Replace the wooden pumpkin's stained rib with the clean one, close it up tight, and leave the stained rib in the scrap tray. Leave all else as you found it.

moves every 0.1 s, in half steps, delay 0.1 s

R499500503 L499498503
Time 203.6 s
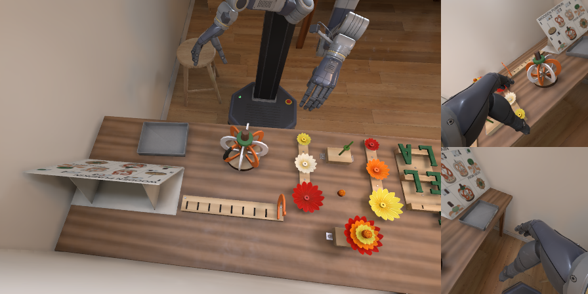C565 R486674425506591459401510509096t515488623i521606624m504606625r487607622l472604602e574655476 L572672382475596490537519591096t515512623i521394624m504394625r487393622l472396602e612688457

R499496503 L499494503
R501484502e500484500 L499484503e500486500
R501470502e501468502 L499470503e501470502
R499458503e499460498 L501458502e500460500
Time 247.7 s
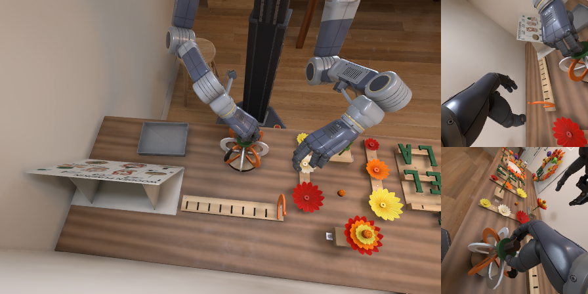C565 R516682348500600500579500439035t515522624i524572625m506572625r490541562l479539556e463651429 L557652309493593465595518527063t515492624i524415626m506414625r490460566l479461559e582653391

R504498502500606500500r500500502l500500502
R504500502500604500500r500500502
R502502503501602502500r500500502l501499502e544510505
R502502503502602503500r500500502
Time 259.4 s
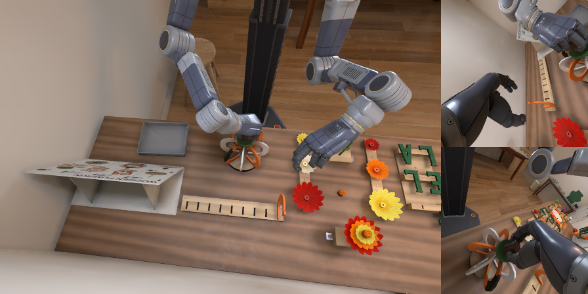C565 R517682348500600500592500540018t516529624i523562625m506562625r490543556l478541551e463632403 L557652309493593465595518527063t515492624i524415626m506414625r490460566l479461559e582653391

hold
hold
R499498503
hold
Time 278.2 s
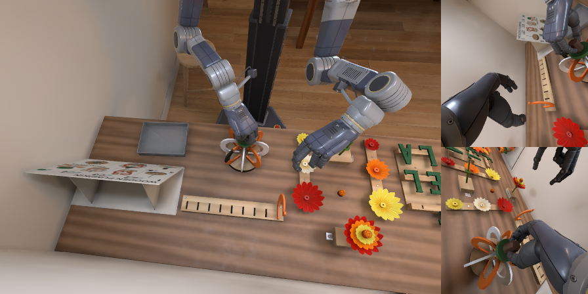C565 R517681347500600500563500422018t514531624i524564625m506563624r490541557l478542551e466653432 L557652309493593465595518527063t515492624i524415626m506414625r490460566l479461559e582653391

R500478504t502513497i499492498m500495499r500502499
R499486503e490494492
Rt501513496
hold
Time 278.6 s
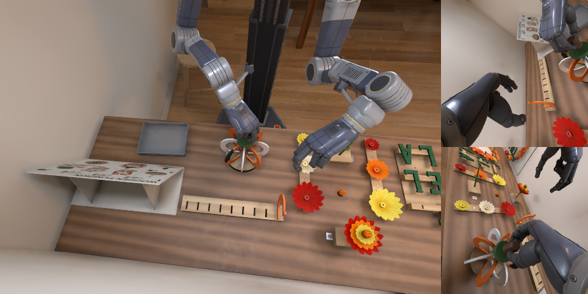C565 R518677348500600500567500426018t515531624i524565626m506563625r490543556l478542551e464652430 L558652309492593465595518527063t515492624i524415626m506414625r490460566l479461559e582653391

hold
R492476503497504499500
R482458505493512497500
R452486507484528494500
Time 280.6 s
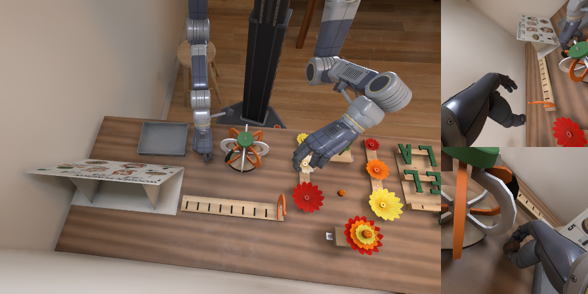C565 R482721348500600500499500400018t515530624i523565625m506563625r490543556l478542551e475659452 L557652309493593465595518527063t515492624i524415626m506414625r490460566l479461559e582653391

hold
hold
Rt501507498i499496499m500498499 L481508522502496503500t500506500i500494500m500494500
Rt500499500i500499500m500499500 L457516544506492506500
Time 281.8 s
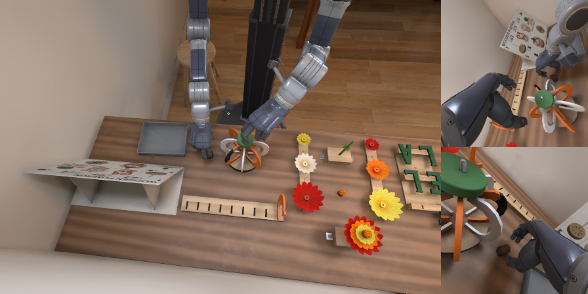C565 R482710348500600499499499400040t515519624i524574625m506574625r490542560l478540555e475659453 L523667342497600491586507551074t515498624i524409626m506409625r490460566l479461559e579659413

R466428503482490505500r500499505 L469556529514494496500
R449414502472484508500l501499503 L488550515506498498500
R439406501469480511500r500500502 L499528506
R435402499472480511500r500500501l500500501 L502508503
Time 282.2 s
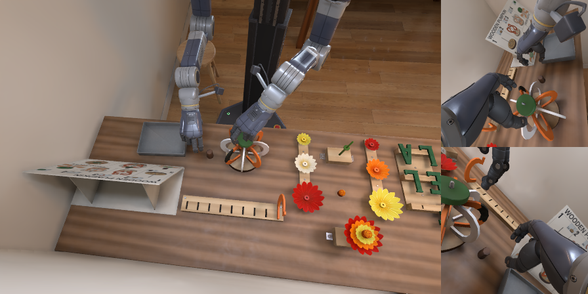C565 R471690348496598479511480403041t515518624i524575625m506575625r490540565l479539559e480659458 L517678347500600500583500555074t515498624i524409626m506409625r490460566l479461559e581659416

R434402497479480511500
R436408496486482511500e457496478
R448428498491484508500 L500498500
R465448501494488506500
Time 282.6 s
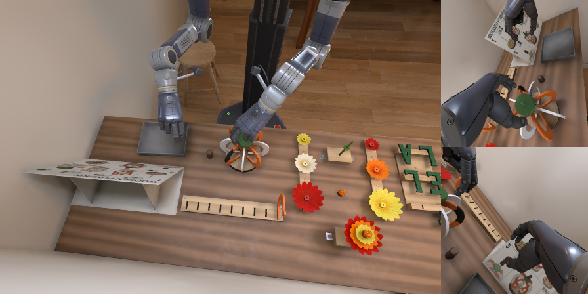C565 R458672346492594467524470408041t515518624i524575625m506575625r490540566l479539559e476659456 L517678347500600500583500555074t515498624i524409626m506409625r490460566l479461559e581659417

R484472501
R498490501498500501500
hold
hold
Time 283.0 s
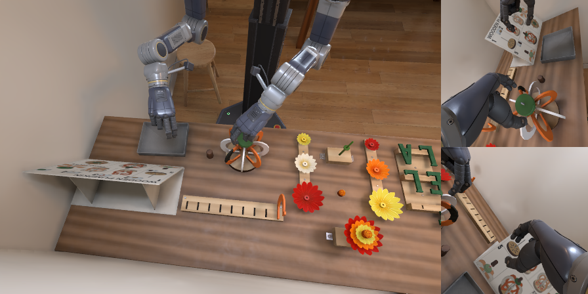C565 R455667346492593465529468409041t515518624i524575625m506575625r490540566l479539559e471658453 L517678347500600500583500555074t515498624i524409626m506409625r490460566l479461559e581659417

R501500502
hold
L500510500
L500530500
L501544502
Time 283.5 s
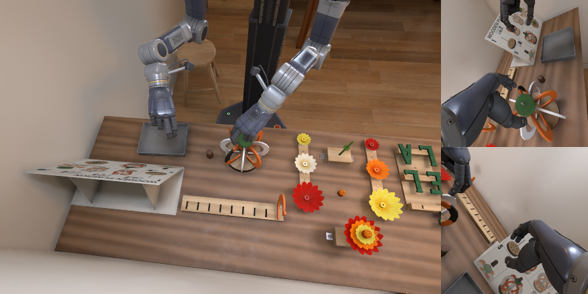C565 R455667346492593465528468409041t515518624i524575625m506575625r490540566l479539559e471658454 L517679347500600500583500555074t515498624i524409626m506409625r490460566l479461559e581659417

L501544502
L501532502
L501514502
hold
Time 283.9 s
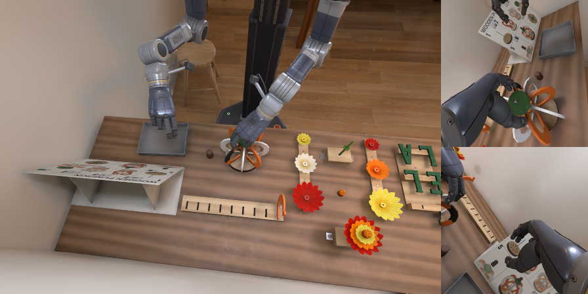C565 R455667346492593465528468409041t515518624i524575625m506575625r490540566l479539559e471658454 L517688347500600500583500555074t515498624i524409626m506409625r490460566l479461559e582659420

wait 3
L502498503
L502496503
hold
hold
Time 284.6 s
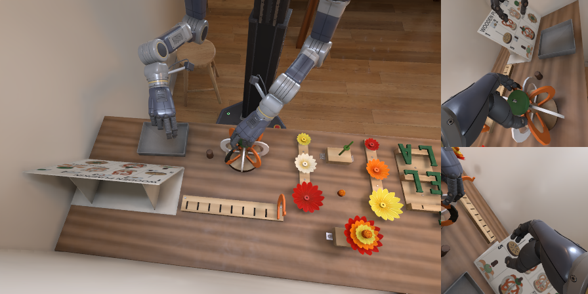C565 R455667346492593465528468409041t515518624i524575625m506575625r490540566l479539559e471658454 L517688347500600500583500555074t515498624i524409626m506409625r490460566l479461559e582659420

hold
Lt500495500i500504500m500505500
hold
Lt500495500i500504500m500505500
Lt500495500i500504500m500505500
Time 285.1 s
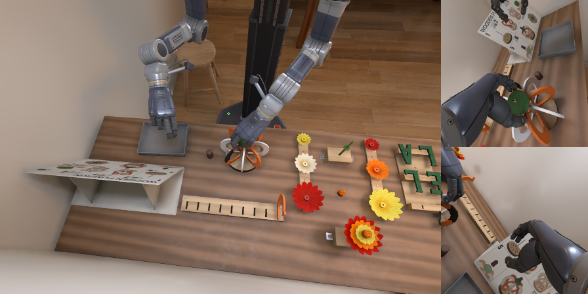C565 R455667346492593465528468409041t515518624i524575625m506575625r490540566l479539559e471658454 L517688347500600500583500555065t515493624i524413626m506413625r490460566l479461559e582659420

Lt500495500i500504500m500505500
Lt500496500i500504500m500505500
Lt500496500i500504500m500505500
Lt500501500i500505500m500505500
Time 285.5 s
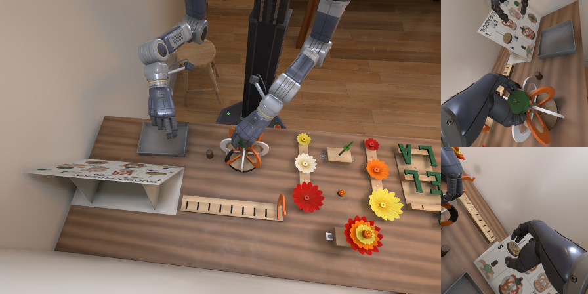C565 R455667346492593465528468409041t515518624i524575625m506575625r490540566l479539559e471658454 L517688347500600500583500555056t515489624i524418626m506419625r490460566l479461559e582659420

Li500505500m500500499
Li500505500m500499500
Lt500499500i500501500m500501500
Lt501485499i499506499m500508499r500500498l500500499
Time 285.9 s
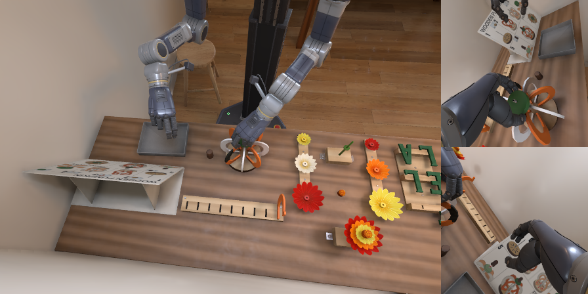C565 R455667346492593465528468409041t515518624i524575625m506575625r490540566l479539559e471658454 L517688347500600500583500555056t515491624i524421626m506420625r490460566l479461559e582659420

Lt502471496i499513498m500514497r500500497l501500497
Lt503462491i498518496m499517495
L501490502r500500497l501499497
L501474502t502463491i498520496m500519495r500500497
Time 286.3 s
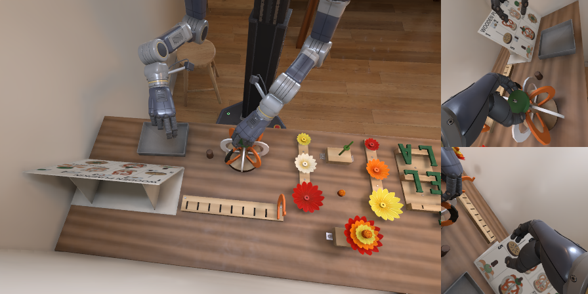C565 R455667346492593465528468409041t515518624i524575625m506575625r490540566l479539559e471658454 L517687347500600500583500555050t516487624i524422625m505422625r490460563l479461556e582659420

L498454504498500501500r500500497l500500498
L491438508497500502500r500500497l500500498
L470456524494504509500
L438504547486508519500m499519494r500499497l500499498
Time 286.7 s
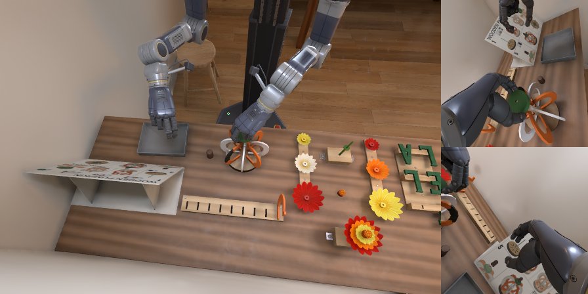C565 R455667346492593465528468409041t515518624i524575625m506575625r490540566l479539559e471658454 L515678348498600498583503555050t515488625i524422625m507422625r490460560l479460554e581659418

L418542560484508520500
L415560560488508515500
L419572555498508504500t503463490r499499498l500499499
L423582550506508491500
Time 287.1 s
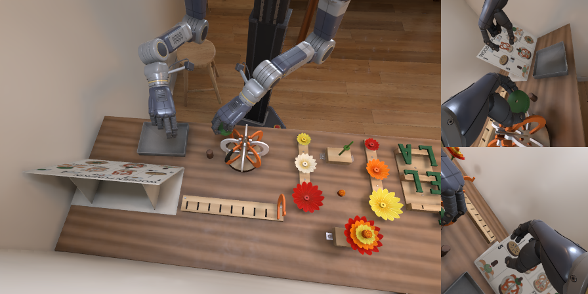C565 R455667346492593465528468409041t515518624i524575625m506575625r490540566l479539559e471658454 L497687360487599490586516549050t515488625i524422625m506422625r491459557l479459552e585659424

L426586543510508486500
L432586539511506484500r500498499l500499499
L451580531510504486500
L473570520506502491500
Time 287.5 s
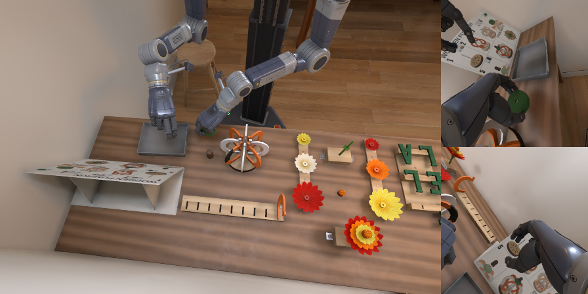C565 R455667346492593465528469409041t515518624i524575625m506575625r490540566l479539559e471658453 L482706369498600498589503545050t515487624i524422625m506422625r490457556l478458551e579659414

L490562511
L499556506
L502548503
L503534501
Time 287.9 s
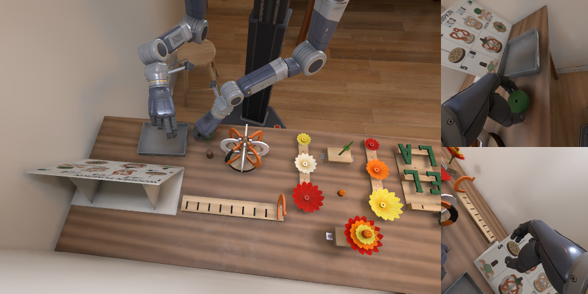C565 R455667346492593465528468409041t515518624i524575625m506575625r490540566l479539559e471658454 L479720371501600500589499545050t515487624i524422625m506422625r490457556l478458551e575658411

L502518499
hold
L501500502
hold
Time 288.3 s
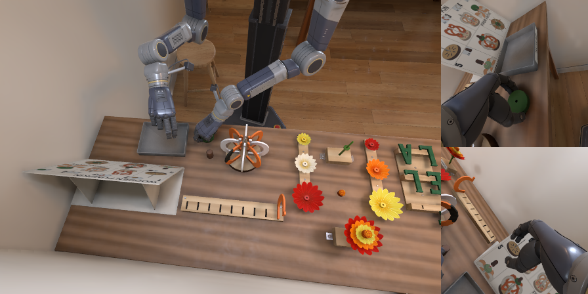C565 R455667346492593465528468409041t515518624i524575625m506575625r490540566l479539559e471658454 L479724371500600500589500545050t515487624i524422625m506422625r490457556l478458551e574658410

hold
Rt500508500i500492500m500492500 Lt502481498i499510499m500510498
Rt501503500i500499500m500499500 Lt500501500i500501500m500501500
Rt501509498i500496499m500496499r500500499l500501499 Lt500501500i500499500m500499500
Rt500503500i500495500m500496500r500500501l501500500 Lt500502500i500497500m500497500
Ri500496501m500496501r500500501l500500501 Lt500502500i500496500m500496500
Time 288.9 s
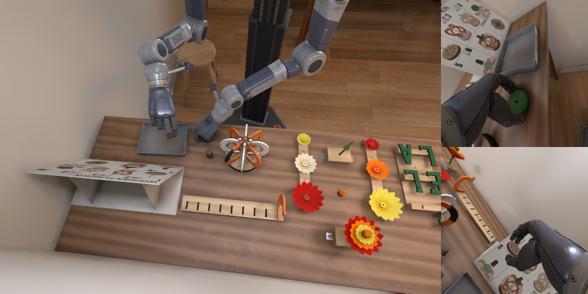C565 R455667346492593465528468409030t515526623i524570625m506571624r490540565l478539559e471658454 L479724371500600500589500545055t515491625i524421626m506421626r490457556l478458551e574658410

Rt500500501i500497501m500497501 Lt500506500i500492500m500492500r500501502l500501501
Rt500502501i500497500m500497500 Lt500506500i500492500m500492500r500504504l501503503
Rt500503499i500496499r500500499l501500500 Lt500503500r500501505l501502506
Rt501512497i499492498m500494498r500500497l501500498 Lr500501503l501502505
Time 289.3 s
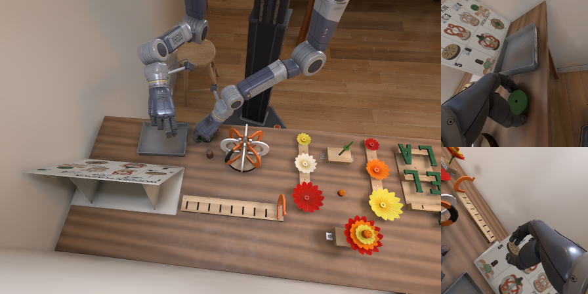C565 R455667346492593465528468409023t515527624i524565626m506566625r490540566l478539560e471658454 L479724371500600500589500545069t515496625i524412626m506413626r490459558l478460553e574658410

Rt500503499i500498499m500499499r500500499l500500499 Lt500499500r500499504l500500502
Rt500507499i500497499m500497499r500500499l500500498 Lr500500503l500500502
Rt499495502i501504501m500502501r500500502l500500501 Lr500499503l500500502
Rm500502501 L503488501r500500502l501501502
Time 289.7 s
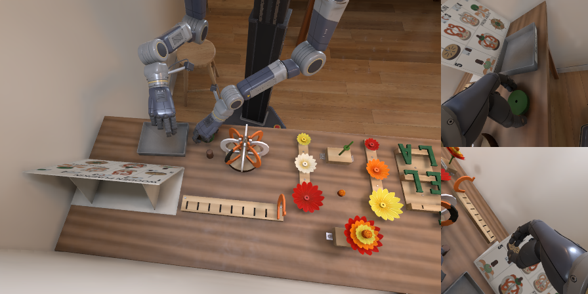C565 R455667346492593465528468409013t516534623i523561624m506563624r490540565l479539558e471658454 L479724371500600500589500545069t515496625i524411626m506411626r490459563l478461557e574658410

Rr500500501 L503468501r500500502l500500502
L502454496499500503500l500500501
L501446487496500505500r500501501l500500501
L504440469491500513500
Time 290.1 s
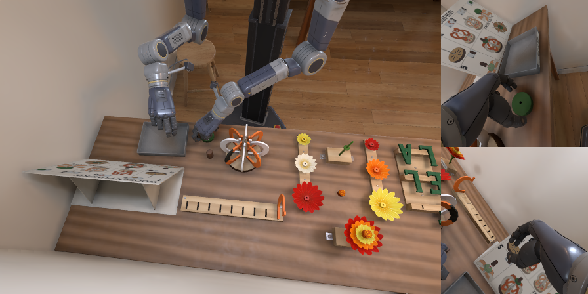C565 R455667346492593465528468409020t515529624i524564625m506565625r490540566l479539560e471658454 L479718370499600500589501545069t515495625i524411626m506411626r490459565l478461559e575658411

L505434442485498524500
L507430422479496530500
L513428413476496530500
L521428410479496526500
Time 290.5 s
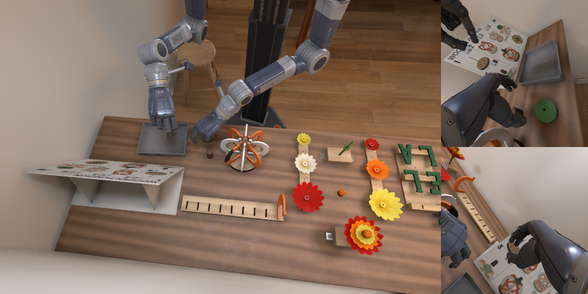C565 R455667346492593465528468409020t515529624i524564625m506565625r490540566l479539560e471658454 L480701355481597486586523545069t515495625i524411626m506411626r490460566l478461560e579659414

L530432409483496518500
L540434410487494509500
L548438412491494501500
R514498500501496502500 L553440413493494497500
